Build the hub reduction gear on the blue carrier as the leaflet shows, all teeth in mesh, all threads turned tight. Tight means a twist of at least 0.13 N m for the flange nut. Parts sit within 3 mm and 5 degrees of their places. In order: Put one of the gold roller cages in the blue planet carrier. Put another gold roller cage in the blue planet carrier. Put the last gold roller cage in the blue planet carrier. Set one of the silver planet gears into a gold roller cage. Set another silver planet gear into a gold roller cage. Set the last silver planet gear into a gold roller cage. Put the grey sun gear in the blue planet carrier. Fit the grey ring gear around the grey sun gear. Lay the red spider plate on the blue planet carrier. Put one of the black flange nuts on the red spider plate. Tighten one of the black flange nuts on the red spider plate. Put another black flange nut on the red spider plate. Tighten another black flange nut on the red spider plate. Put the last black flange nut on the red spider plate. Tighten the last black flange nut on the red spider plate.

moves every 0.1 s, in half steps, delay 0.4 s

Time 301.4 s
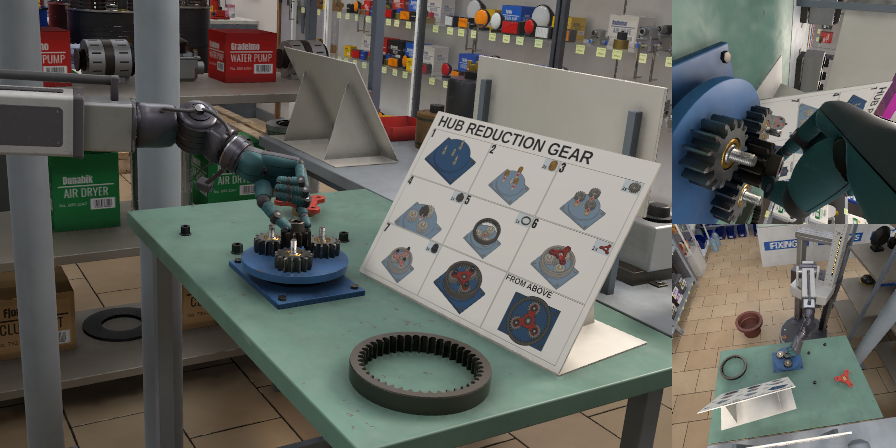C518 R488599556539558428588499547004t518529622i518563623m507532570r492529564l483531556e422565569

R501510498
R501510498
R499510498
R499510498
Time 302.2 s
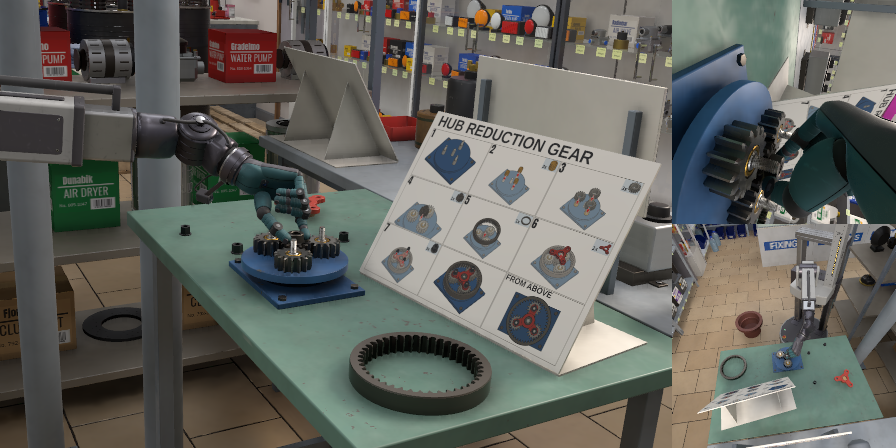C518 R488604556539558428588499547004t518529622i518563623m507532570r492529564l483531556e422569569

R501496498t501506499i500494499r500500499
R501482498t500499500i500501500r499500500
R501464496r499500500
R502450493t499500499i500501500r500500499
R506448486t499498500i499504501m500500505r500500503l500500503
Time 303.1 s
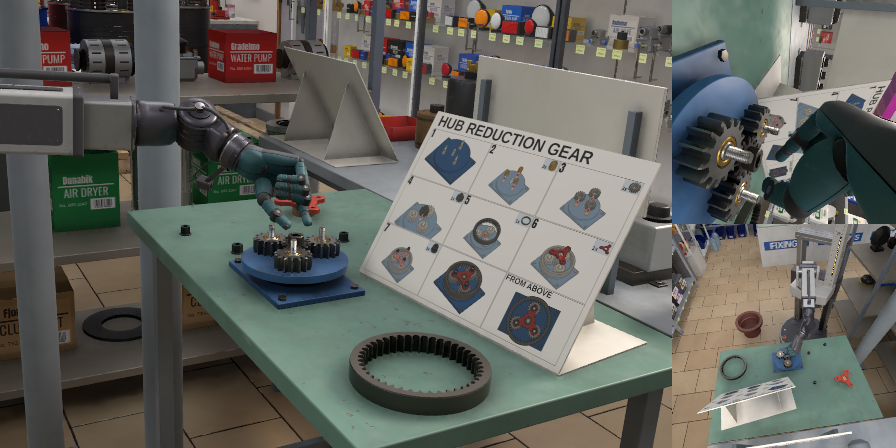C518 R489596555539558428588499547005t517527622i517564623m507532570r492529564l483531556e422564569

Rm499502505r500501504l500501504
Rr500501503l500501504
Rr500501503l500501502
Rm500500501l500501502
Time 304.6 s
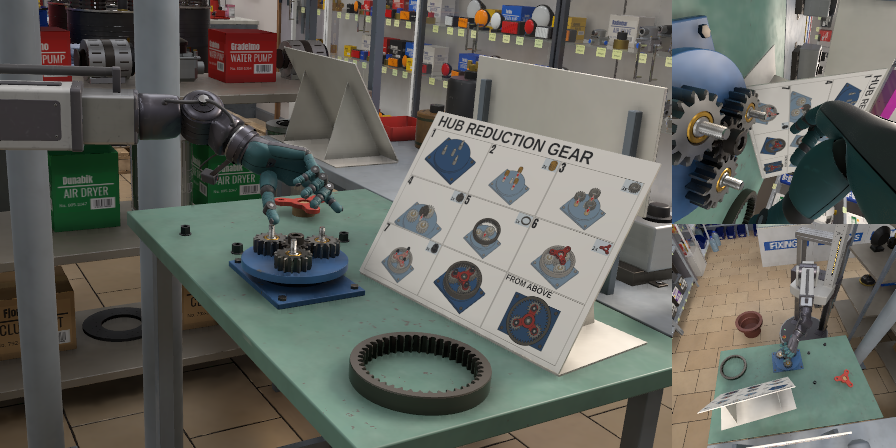C518 R491593551539558428588499547093t514486621i517614612m503579615r485559610l478545591e424560565

R503498495t501501500i500497503m500500502r502498502l502497503
R508490485505502503500t500505503i500494506m500493507r500493506l503494507
R514482471507504504500t500508506i500491508m500489509r500490509l503492509
R526484453512506505500t500509508i500489508m500489508r500489509l502492508
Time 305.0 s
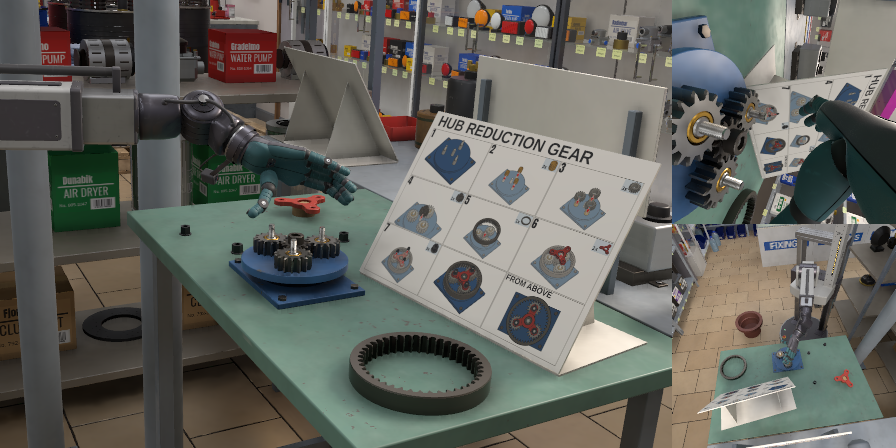C518 R491593551539558428588499547093t514464606i521630599m504629605r487630602l468620581e424560565

R535488435514506506500t500512508i500489508m500489508r500489508l501492507
R543490421519508509500t500510506i500489508m500489508r500489507l500491507
R547494411524510510500t500510505i500489507m500489507r500489507l500491507
R548496407526510511500t500507503i500489506m500489504r500489505l500491506
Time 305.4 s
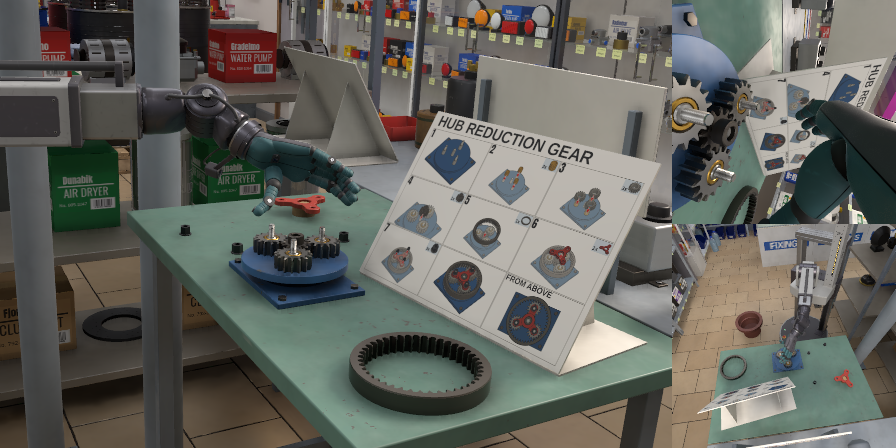C518 R493591546536562430589499545093t515469610i521623606m504622612r488622608l471614589e426558562

R550496406526512511500t500505501i500490505m500489502r500489503
R550496406526512511500t500503501i500490504m500495501r500496501
R550496406526512511500t500506502i500497501m500496500r500496500l500497501
R548498407526512511500t500508502i500499500m500497500r500497500l500498501
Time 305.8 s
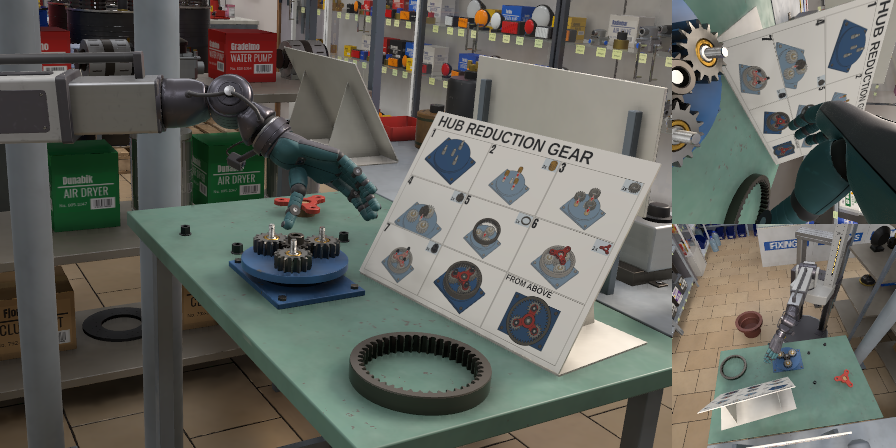C518 R503590529527574439592499539093t515482619i521608616m504608622r488609618l472603597e438552547

R548500407526512511500t500510502
R550502406528512510500t500507501i500501500l500503499
R548508409528512510500t500502500l500502499
R545522412526510511500t500501500l501500500
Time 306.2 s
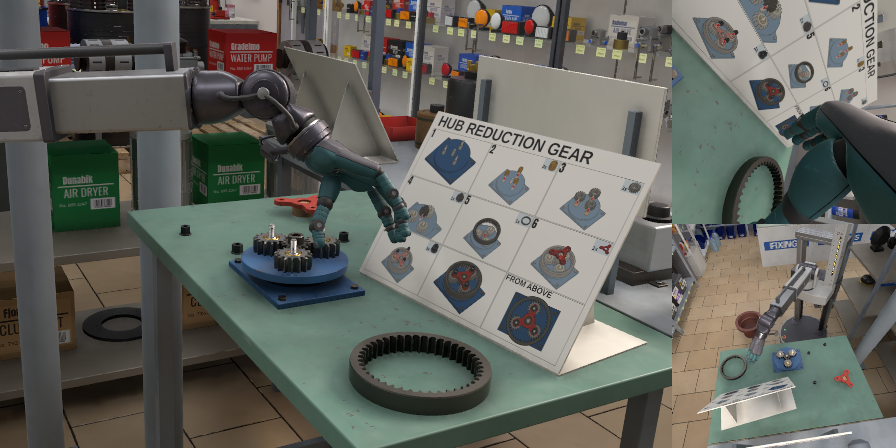C518 R513590510514587453595500530093t515489621i521599620m504600623r488600620l472597601e454546526

R539540422524510510500t500501500i500499500l500498501
R531556441519510509500i500496501
R522562460517508508500t500504500i500499500m500498500
R512560476514506506500t500499500i500504499m500499500r500501500l500501499
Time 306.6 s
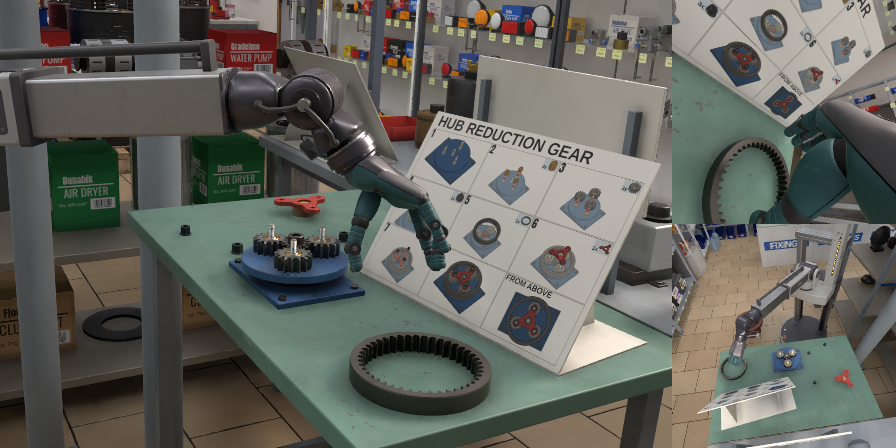C518 R523591490503596472597504522087t515497622i521601620m504598623r488598620l472599600e469543503

R505554488512504505500t500499500i500503499r500500499l500499500
R502542493507504502500t500499500i500501500m500501500l500502499
R501528496504502501500
R500514500l500499501
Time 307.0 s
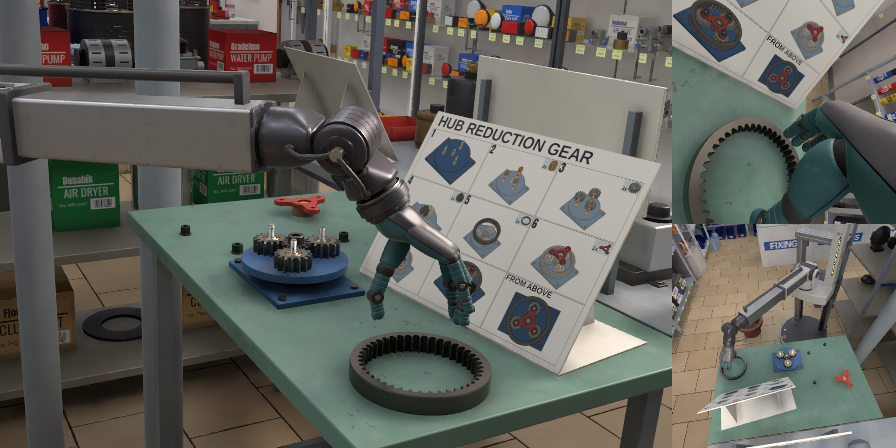C518 R529604479494599487598508517084t515499622i521598620m504597623r488598620l472597601e481550486

R500504500i500498501r500500501l500501500
Rt500501500i501500500m500499500l500501500
Rt500509500i500496501m500497500l500499501
Rt500499500i500498501m499500500
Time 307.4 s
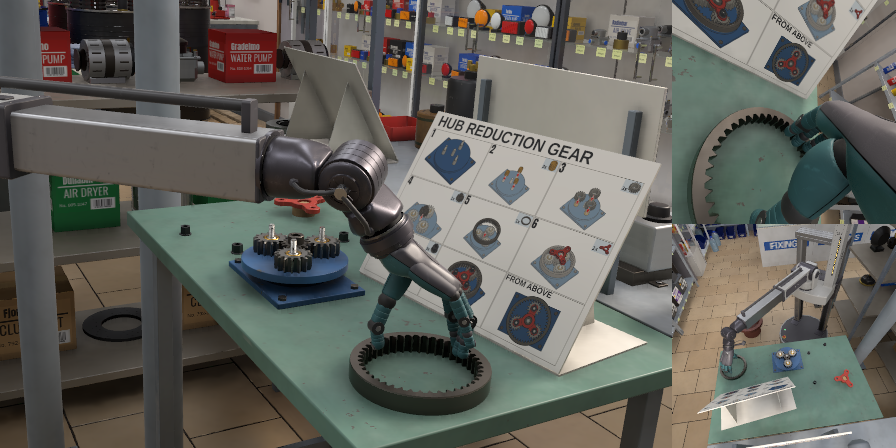C518 R529612478492599492598509515086t515498622i521601620m504597623r488598619l472599600e483558482

Rt500498500i500498501m500501500
R500500500
hold
R498500501
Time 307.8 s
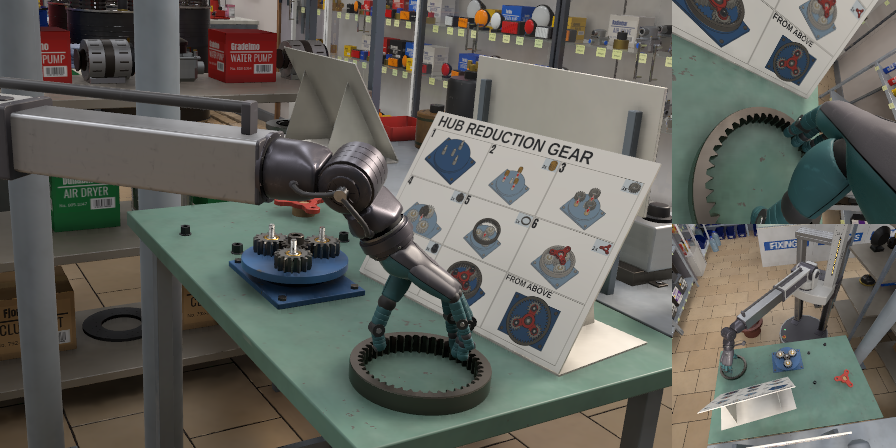C518 R529612478492599492598509515080t515502622i521598621m504596623r488598620l472598601e483559482

hold
R500500500
Rt500498500m500501500r500501500l500501500
R502512499t500495500i500504499m500505500r500504500l500503498
R501530498t500492500i500507498m500508500r500508499l500505497
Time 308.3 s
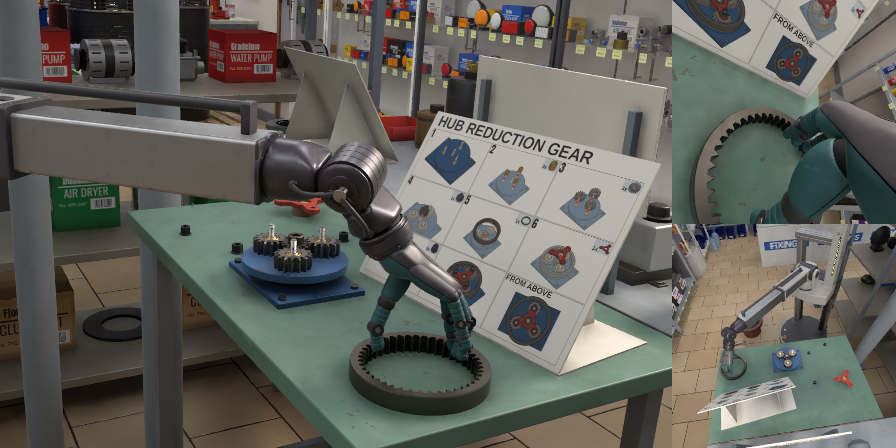C518 R529612478492599492598509515084t515498622i521597621m504597623r488598620l472596601e483559483

R499534498t500490498i500509496m500510498r500509498l501504498
R499526498t500489496i500512494m500511496r500510496l501507496
R499518498t500489495i500511494m500511494r500509495l500510493
R500512500t500487494i500510493m500510493r500511493l499512490
R498508501t502482491i500509492m500509493r500512492
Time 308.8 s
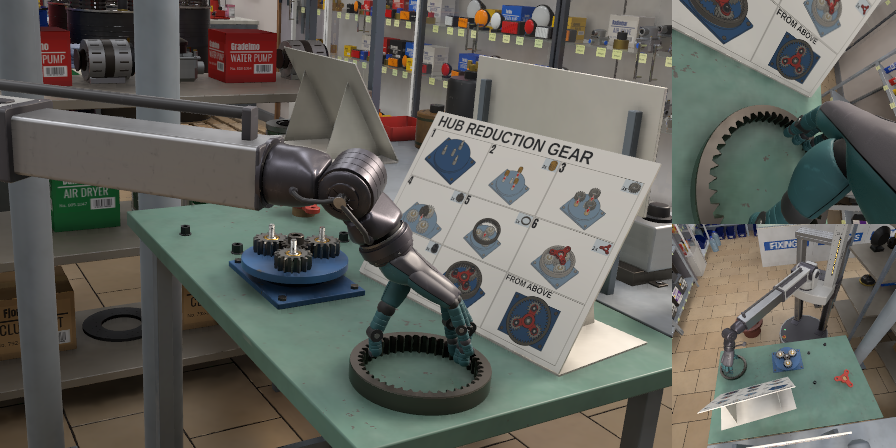C518 R529615478492599492598509515092t515494622i521601620m504602623r488602620l472599600e483562483

R499506498t500480484i500513489m500509493r500516488l498509492
R499506498t501478481i501512489m500515489r499515488
R498504499t501474479i501517486m500517489r499516488l499505495
R495500497t503469476i501518486m500517489r498517488l499503496
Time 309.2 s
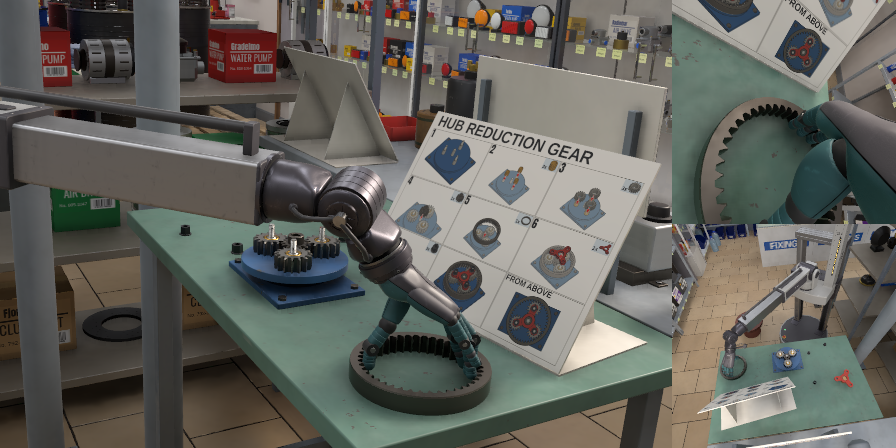C518 R529620478492599492598509515093t514487620i521612615m504614617r488612615l472610592e483565482

R495498497t505464474i501518487m500517490r498517488
R493498498t506460470i501518487m500518490r498518487
R491498497t507455465i501519486m500518489r498518487
Rt508452460i501519486m500519489r498518486
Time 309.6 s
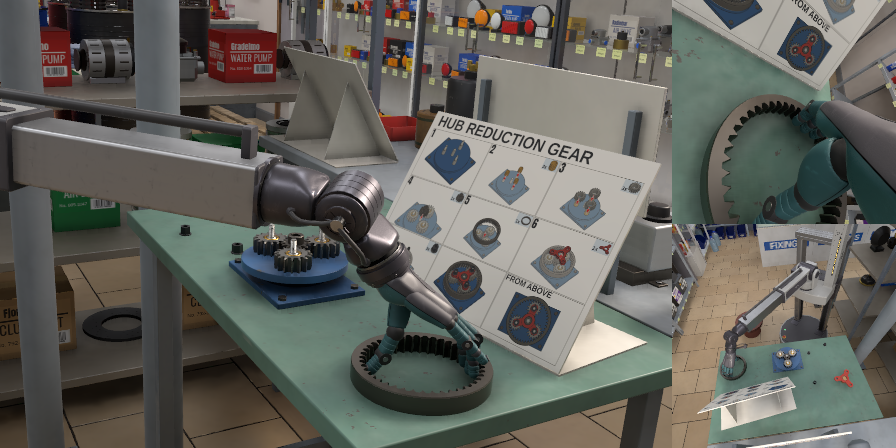C518 R529621478492599492599509515093t512492620i521615608m504618611r488617609l470618584e482566483

Rt508451459i501520486m500519489r498519486
Rt509450458i501521485m500520489r498519485
Rt513449457i502522484m501520488r498519485
Rt516448456i502522482m501520487r498519485
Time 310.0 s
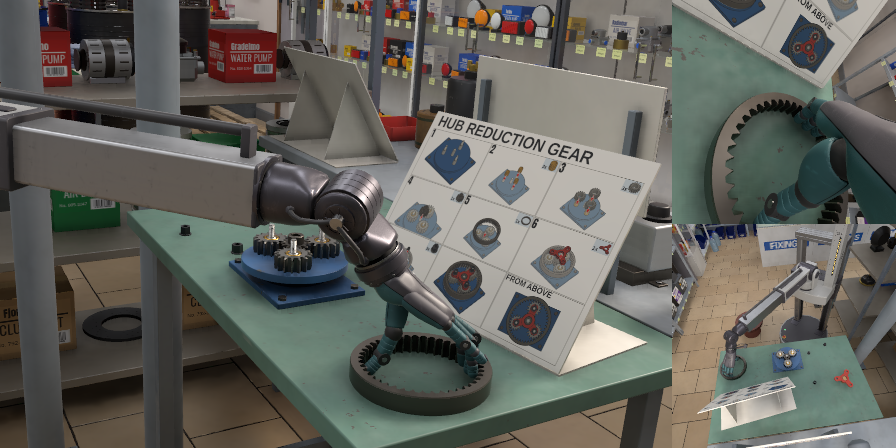C518 R527621478491599492598511515093t511495621i521618606m504621609r488621607l469620582e482566483

R501496498t517448456i502523481m501520487r498519484
R501494498t518448456m501521487r497520483
R500486500t519447455i502524480m500521486r497521482
R500476500t519447455i502523479m501521486r497521481
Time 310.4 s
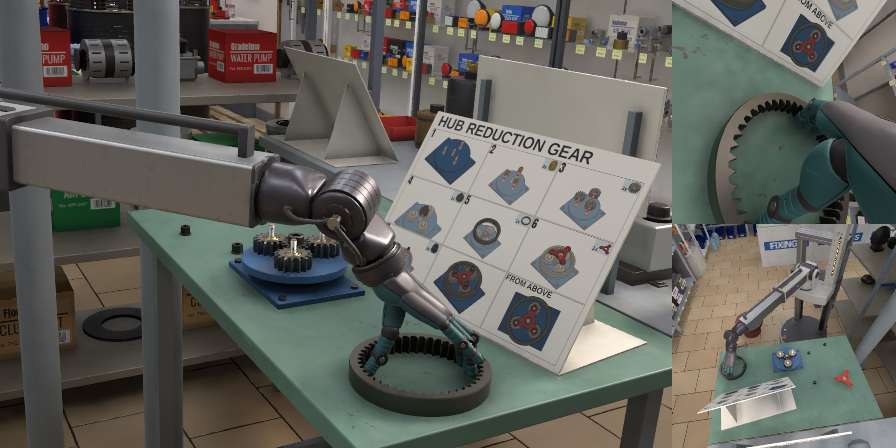C518 R527621478490599492598511515093t508497622i521620606m504623609r488623607l469620582e481566483

R501460502t516446455i503522479m501520486
R498444501499496496500t514444454i503521479r496519481
R495432506499490498500t514444453r496519481
R493424510499484498500t514443453i502520479m500518486r495519481
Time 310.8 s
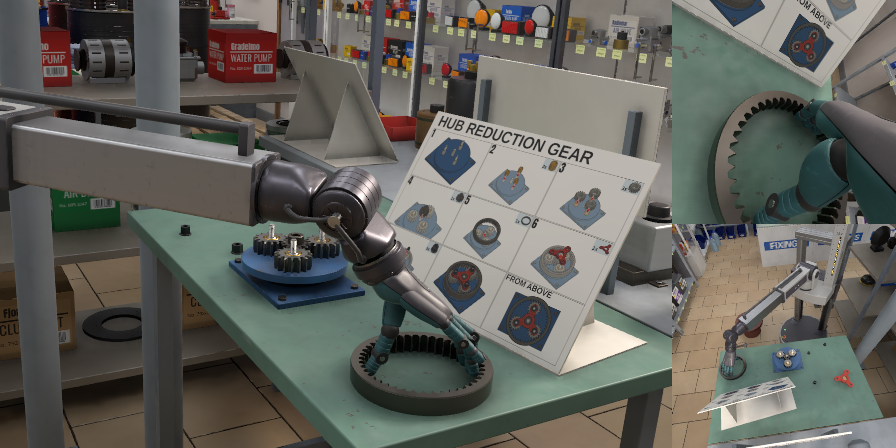C518 R527620478490599492598511515093t512500624i521624606m504626608r488625606l469620582e481565482

R485424525499480498500t514443453r495519482
R476428540498476501500m499517487
R465442558498472501500t513442453r494519482
R458458571498470501500t513442453
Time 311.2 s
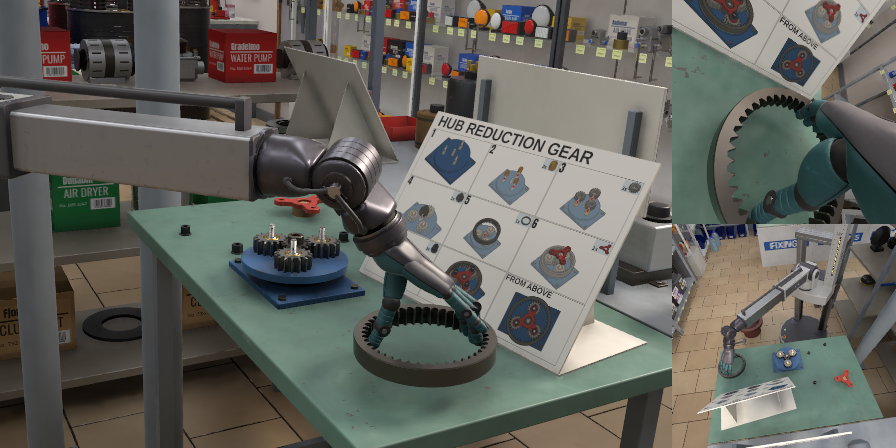C518 R527609479492599491597510520093t515502624i521625605m505628608r489626604l469620582e481557482

R453472581498468501500m499516488
R451482583500466500500t513442453
R451490581500464500500i503519481
R451492581499464502500t513442453m499515489r494519481
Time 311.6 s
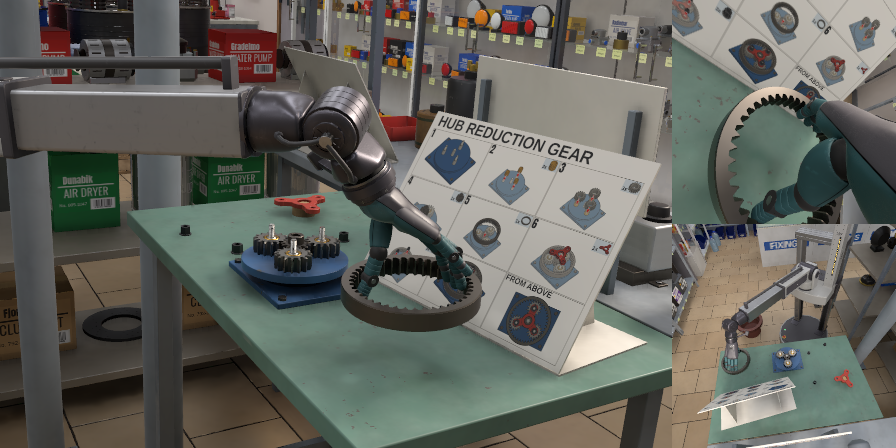C518 R521597489493599489591511539093t515503625i521626603m504628607r489627604l469620582e477546487

R453494581499466502500
R453492583500466500500t513442453i503518481r493519481
R451492583500466500500i503518482
R451492583499466502500t513442454m499514490
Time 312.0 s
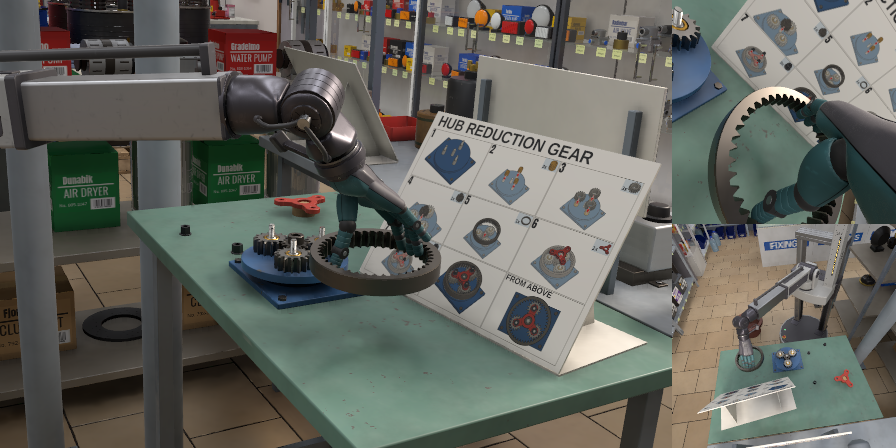C518 R511595507496599486578512562093t515503625i521626603m504628607r488627605l469620582e470543499

R451492583499468502500
R450494584500468500500
R452496579500470500500i504518483
R458496571501474502500m499513491r492519480
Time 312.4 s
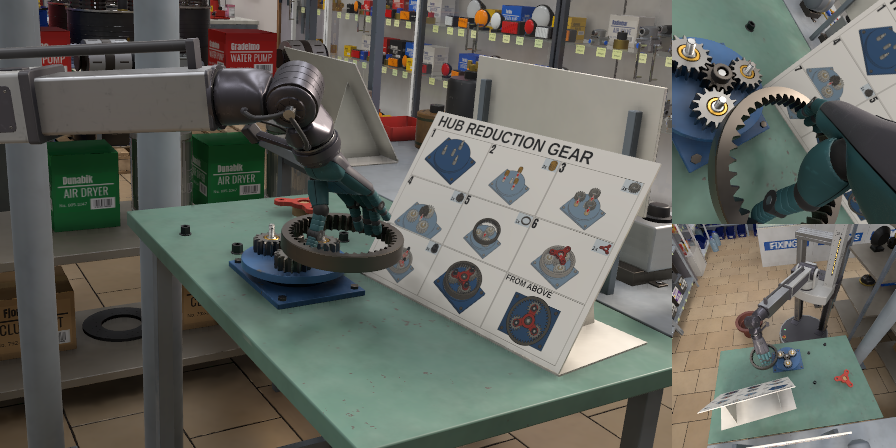C518 R500595525499599483559514580093t515503625i521626603m504628607r488627605l469620582e463543512

R466500560502480501500
R472504546502484499500
R480508531502488499500i504518483
R490508515m500513491r492520481
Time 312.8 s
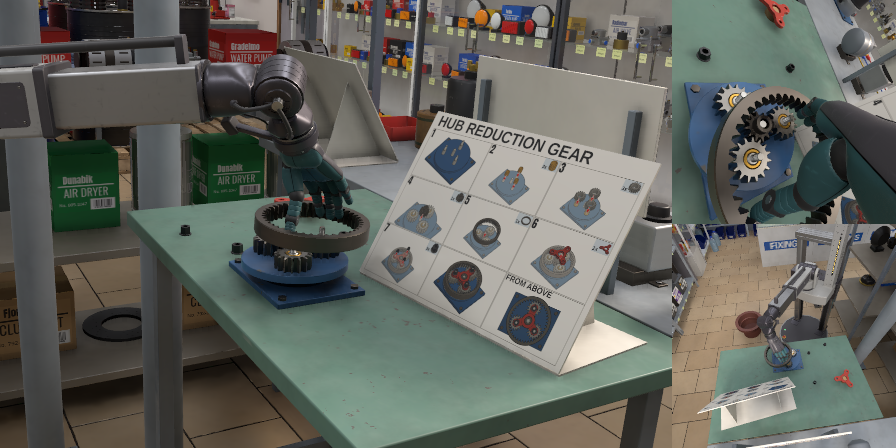C518 R490596543502598482538516591093t516503625i521626603m504628607r488627605l469620582e457543526

R497504503502498499500
Rt511442454i505517483m500512492r492520480
hold
hold
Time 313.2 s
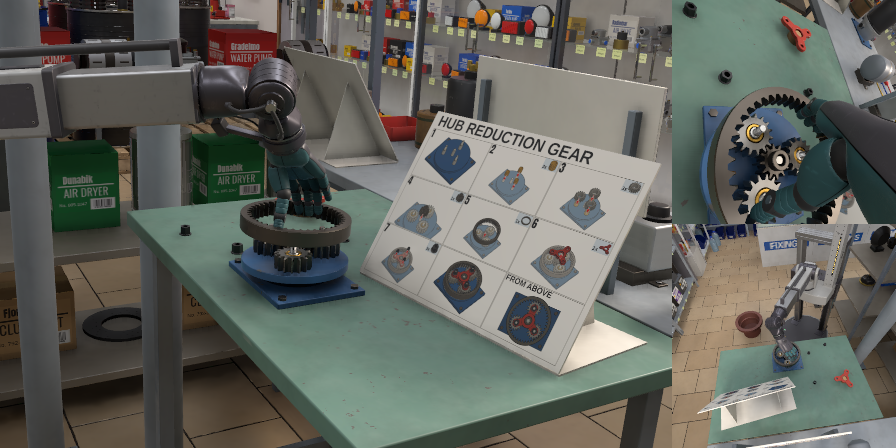C518 R485598553503598482527517595093t516502625i521626604m504628607r488626604l469620582e454545534

R499494498
R499498498501496496500i505517484m500511492r491520479
R499500498502492491500
R499500498502492491500t511442454r491521478
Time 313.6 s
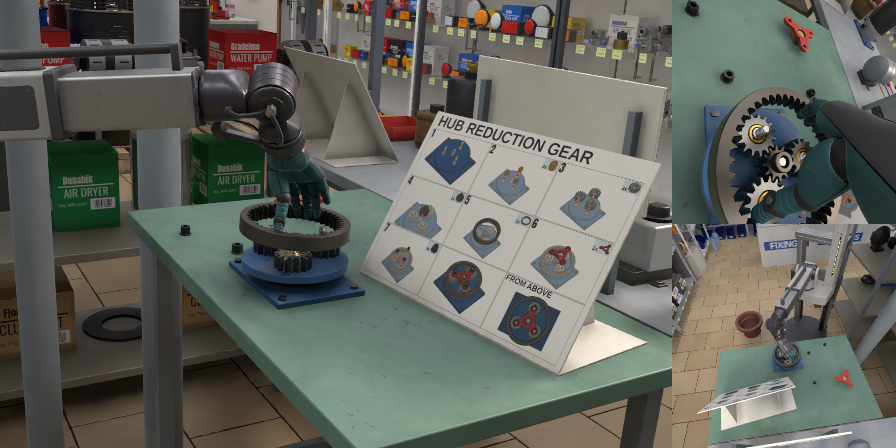C518 R485599553503598482527517595093t516502625i521625604m504628607r488626605l469620582e454547535

R501502496502492491500m499511493
R501502496
R499502498i506517484
R498502499
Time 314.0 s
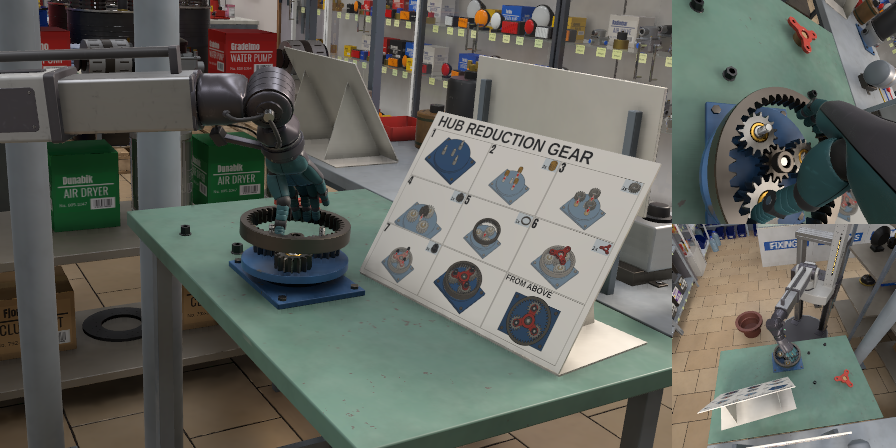C518 R485601553507598482524516596093t515502624i521625604m504628607r488626605l469620582e453548535

R498504499r490521477
R499502498t510442454m499510494
R499500498
R498498499
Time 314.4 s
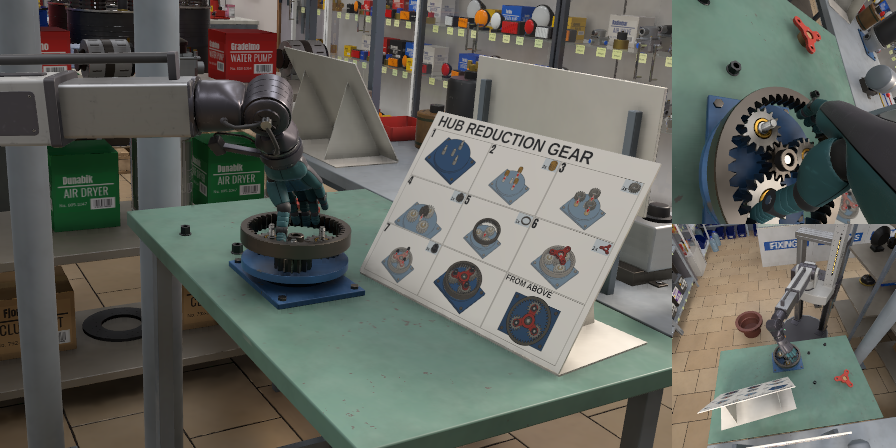C518 R485603552510598482521515597093t516502625i521625604m504628607r488626605l469620582e453550534

hold
Rr490522477
Ri506517485m499510495
R500492500t506453474i504509494m500504499r495512490l501498502
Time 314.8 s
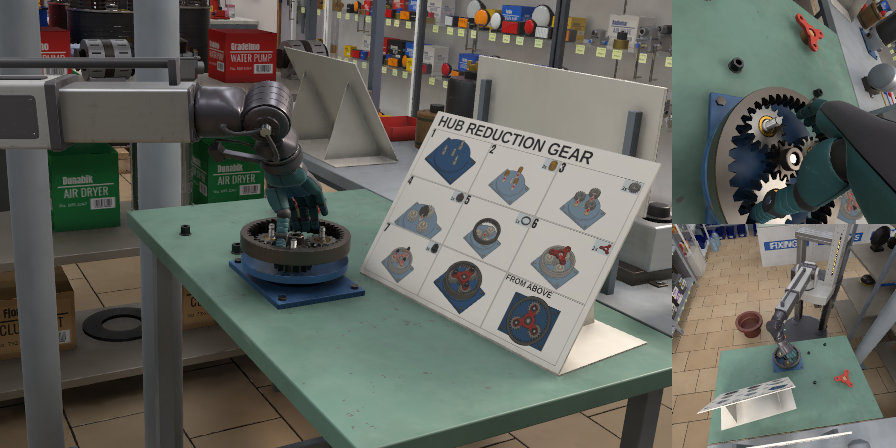C518 R485605552510598483521515597093t516502625i521625604m504628607r488626604l469620582e453552534

R502492506t502469489i501498503m500496504r498500501l502495505
R501492512t500479492i501493505m500492506r499495505l502493508
R502492514t498486495i500491506m500491507r499493506l501493508
R502496514t498494498i500492506m500491507r500489507l501493507
R502500514t499505502i500490507m500490507r501488507l500492507
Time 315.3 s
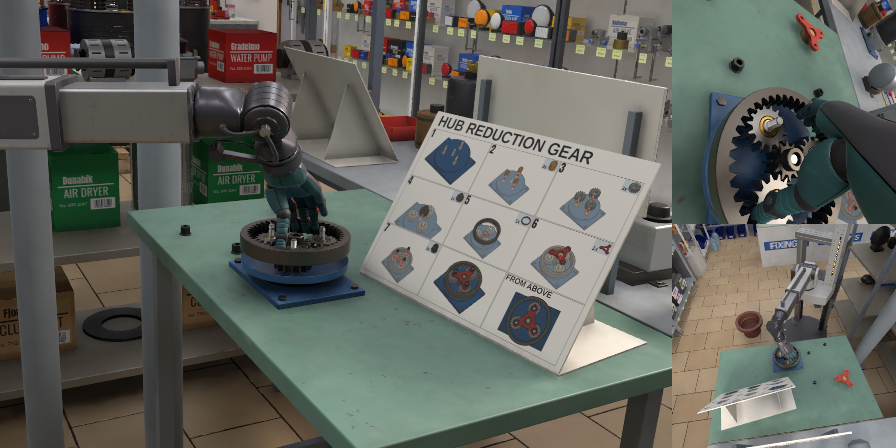C518 R485606552510598482521515596093t515501624i521625605m504627608r488626605l470620582e452552534

R503502510i500489507m500490506r500489507l500491507
R504500505t500503501i500489505m500489504r500490505l500491506
R502496499t500502501i500488505m500489502r500490502l501491505
R501484498t500503501i500488504m500489501r500490500l501492504
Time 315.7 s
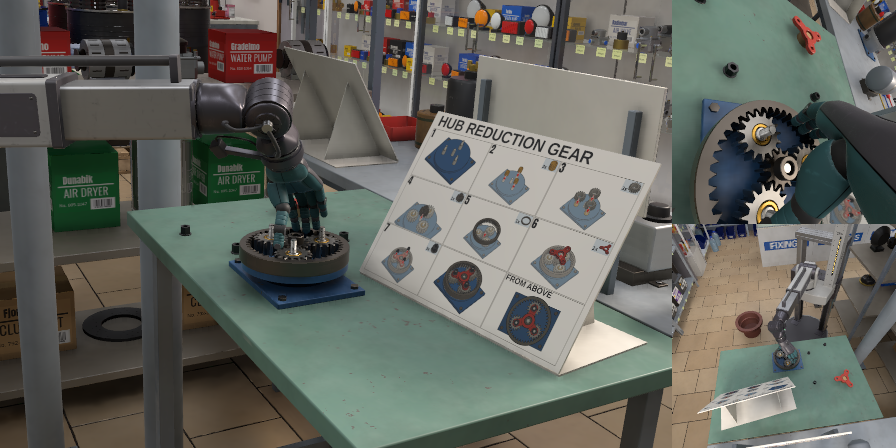C518 R486604556511598483522514597093t515484619i521615612m504615617r487617613l471611591e453551537

R499470498t500506501m500495500r500496500
R499462498t500508500i500498501m500496500r500496500
R501460496t500508500i500498501m500497500r500496500
R501464496t500504500
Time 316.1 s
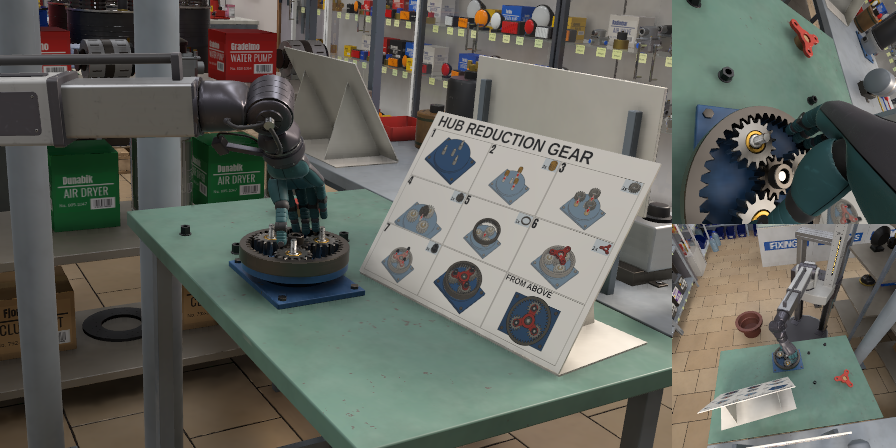C518 R486603557511598483521514597093t515489621i521601620m504602623r487603620l472600599e453551538

R501470498i500499500m499500500
R501482498t500513501i500493501m500496500l500499501
R499494498t500501500i501500500m500499500l499507496
Rt500501500i500499500l500505498
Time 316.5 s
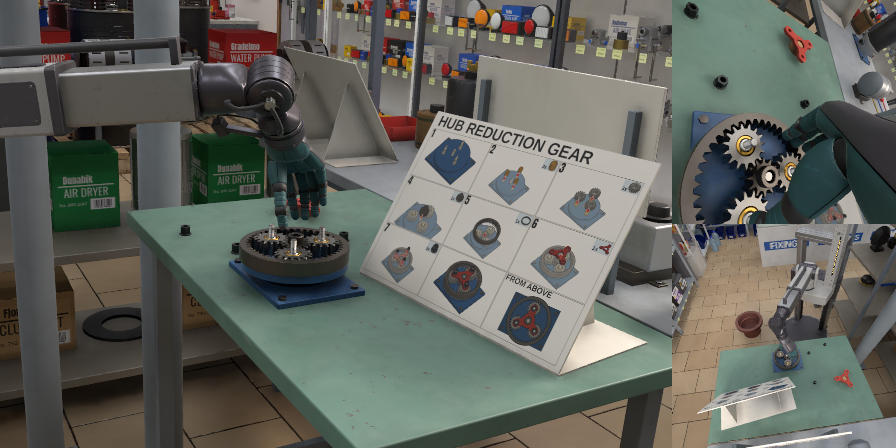C518 R486596557511598483521514597082t515498622i521595622m504595623r488596619l472595602e453544538

Rt500496499i500503500m500502500l500498501
Ri500502500
hold
R501500498l500498501
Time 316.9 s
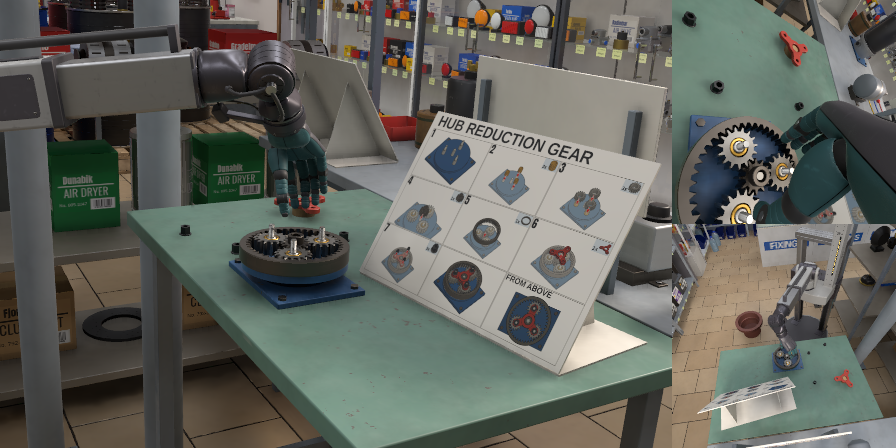C518 R486592557511598483521514597070t515506623i521590623m504592623r488594619l472596601e453540538

R501500496
hold
R501500498
hold
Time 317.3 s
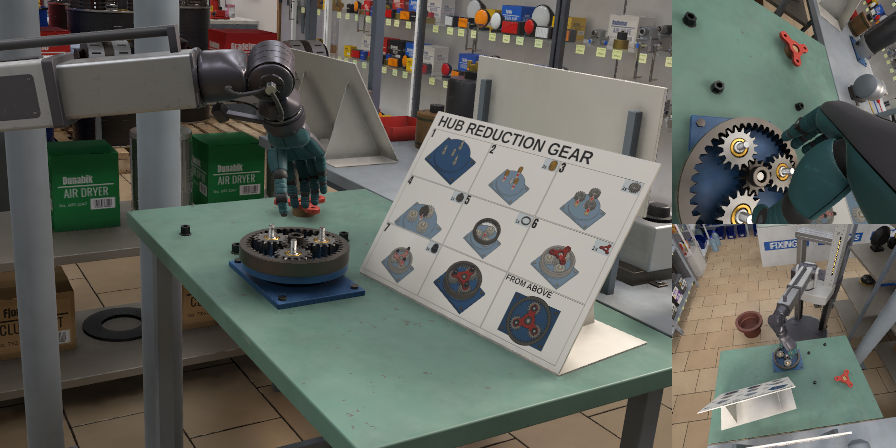C518 R486592557511598483521514597077t515502622i521593622m504594623r488594619l472594602e453540538

hold
Rm500499500
Rt500497500i498503499m500487498r500494500l500499500
Rt500493500i496506498m500465490r500473497l501484504
Rt500490500i495509497m501454477r501453483l505460498
Rt500491500m502459469r503450469l509447479
Rm502477475r504465463l508458469
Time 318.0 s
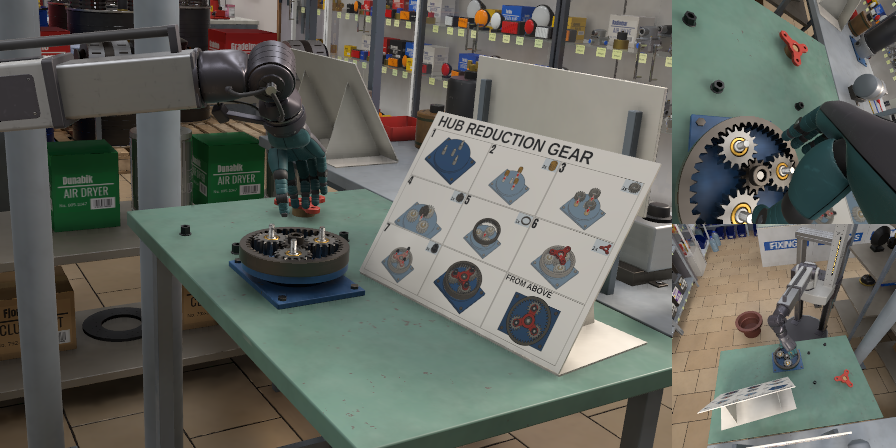C518 R486592557511598483521514597077t515502622i521594622m504594623r488594619l472594603e454541538

Rr503484475l505479472
Rm501497494l503494487
Rr500499496
R499494504t500504500i499497501m500499498l502499496
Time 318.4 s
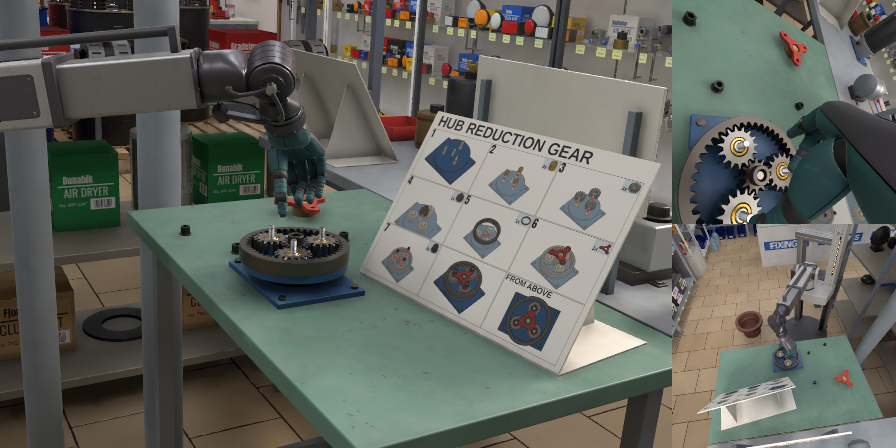C518 R486592557511598483521514597066t515492622i516602619m505546602r488548604l476554601e454541538

R500486515499500496500t500507500i499494502
R499484534500498492500t500510500i499491503
R500486556501498489500t500504500i500496501
R499490575500498485500t500504500i500495501
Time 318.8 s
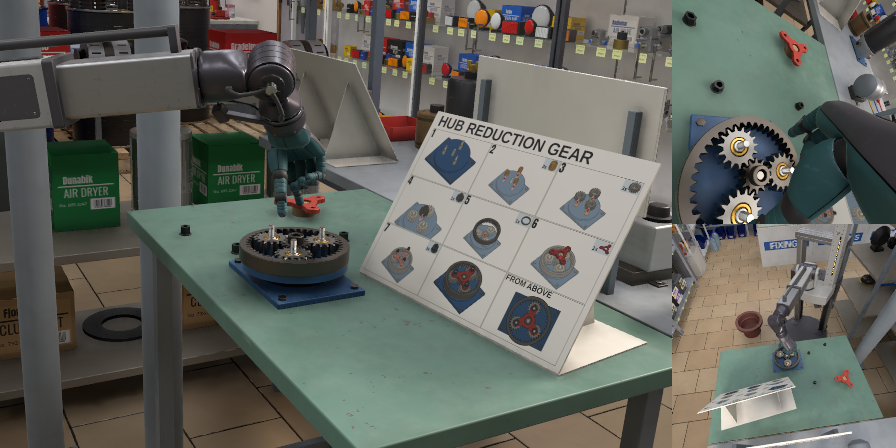C518 R486592557511598483521514597065t515490622i516603619m507537588r491532579l481533574e454541538

R499494590501496483500t500503500i500496501
R498498599502494479500t501515500i501485502m500499497r500499497l501500497
R497500597501496477500t500502500i500501500m499500500r500500499l501500500
R497500597501496477500t500507500i500496501m499500500l501500500
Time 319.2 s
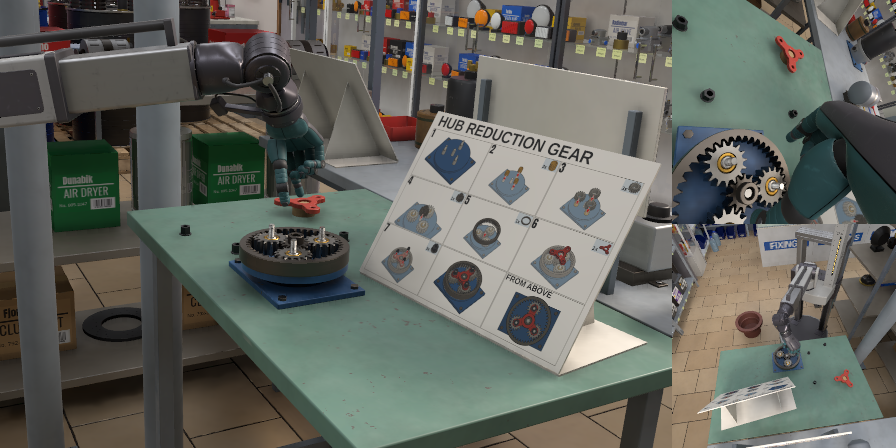C518 R486589565516597483521514597052t515499622i515595621m506536587r491531578l481532571e451538545

R498500601501494477500t500496499i500505499m500501502r500500501
R500502598501494477500t500496500i500503500
R500502598503494474500
R498500599503494474500
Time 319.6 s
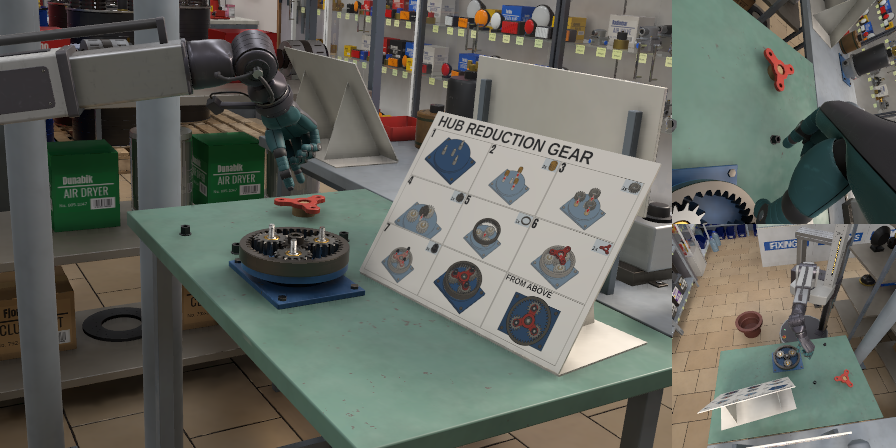C518 R486588586531594483520511597038t515507622i516586623m506536585r491531577l482532569e444540562

R498502599501496475500
R498504599501496477500
R498506599501494477500
R501516596501494477500
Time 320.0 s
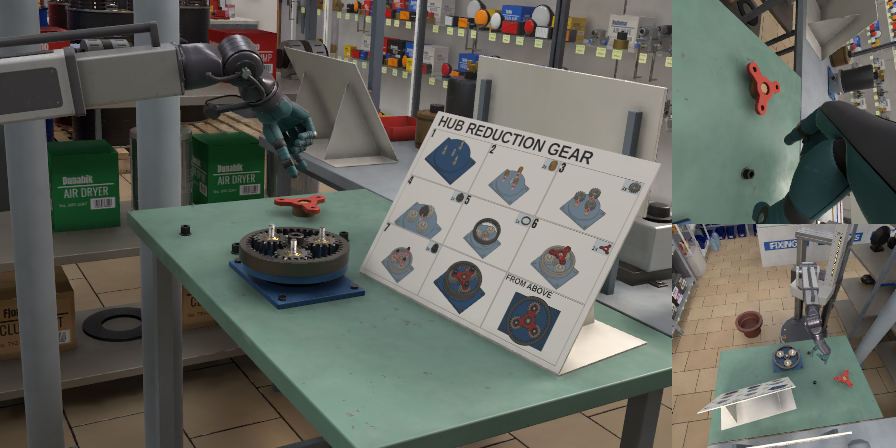C518 R487588608547587485518507598046t515503622i515591622m506537587r491531578l482532570e437543579

R501532589501494477500
R499550575502494479500
R499564554503496480500
R499568534502496485500
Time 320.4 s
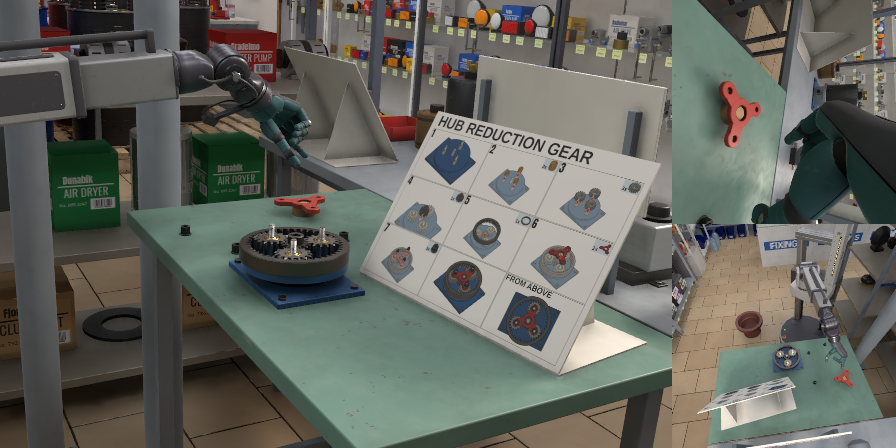C518 R486589631563577487516504599047t515502622i515592622m506537587r491531578l482532570e431548597

R499564517500496487500
R501554504502498491500
R502542499501500496500
R502526499499500498500
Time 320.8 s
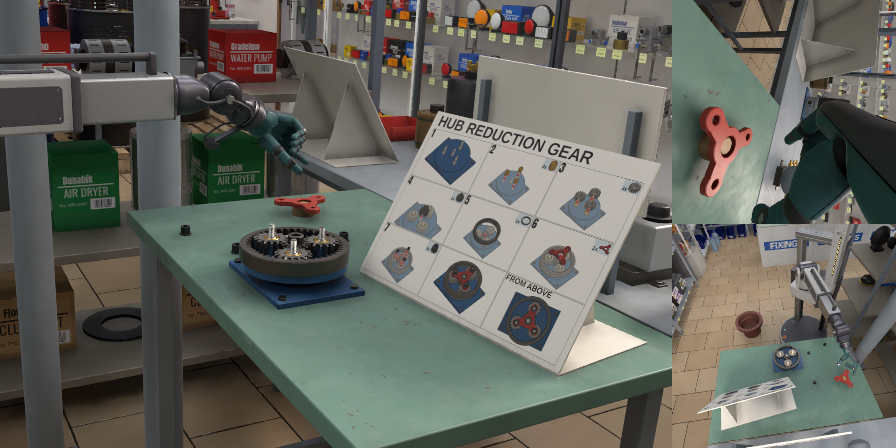C518 R487598648574566489513501599047t515502622i515592622m506537587r491531578l482532570e427561611

hold
hold
hold
R503512495t500504500i500497501
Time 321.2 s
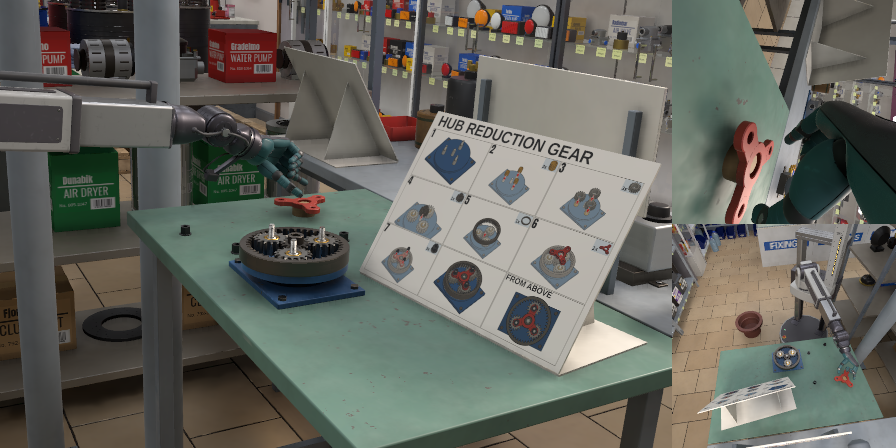C518 R487610650579561491512500599047t515502622i515592622m506537587r491531578l482532570e426573612

R505524494t500506500i500495501
R507524496
R505520496i500495501
R505512496i499496501
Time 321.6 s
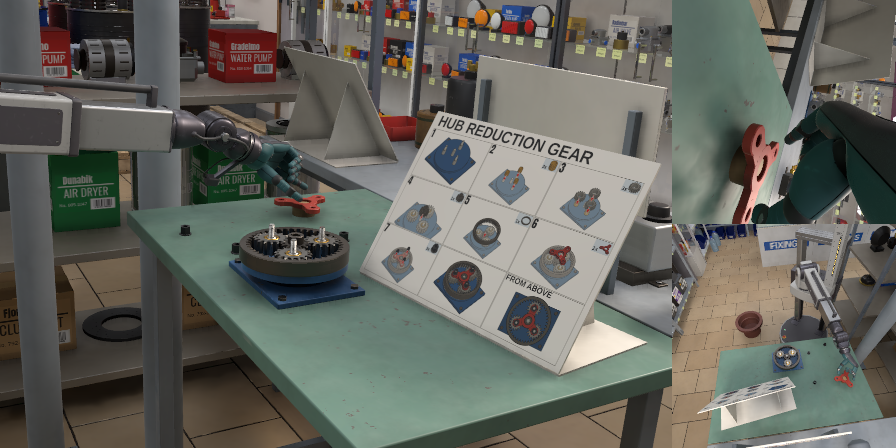C518 R486611650579560491512500599047t515502622i515592622m506537587r491531578l482532570e426574613

R505506496t500496499i499494500
Rt500501500m500499499
Rt500506500i501492501m500499497r500500498l501500499
R503500497t500509500i501492500m500498496r500499496l501500498
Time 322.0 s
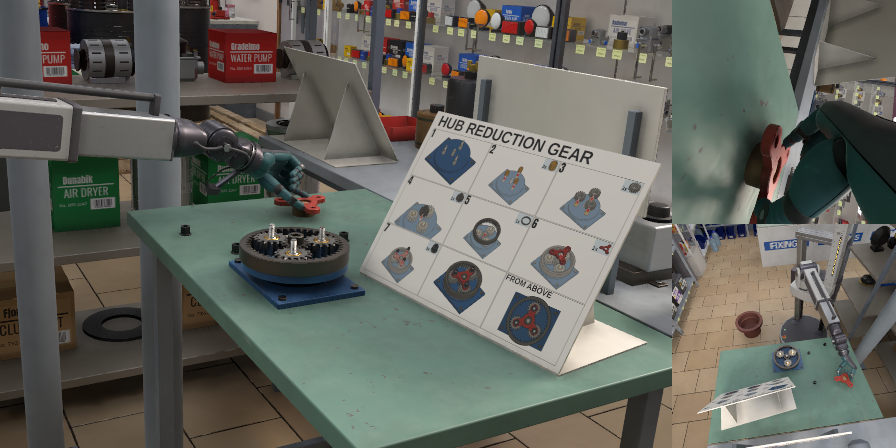C518 R487616650579561491512500599039t515508622i516587623m506537587r491531578l482532570e427578612

Rt500509499i501491500m500499496l501500497
Rt500510499i500491500m500499497r500499496l501500497
Rt500512499i500489500m500499497r500499496
R504500499t500514498i500487499m500499497l501500498
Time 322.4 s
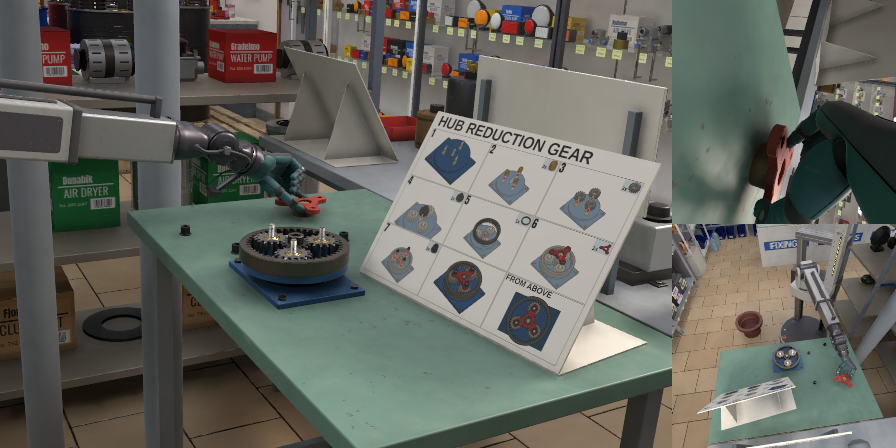C518 R488617650579561491512500599036t515507622i515582623m506536586r491531578l482532570e427579612

Rt501515498i501486499r500500497l501500498
Rt501516498i501485499m500499498r500500497
Rt501518498i501484499m500499498r500500497l501500499
Rt501519497i501483498m500499498r500500497l501500499
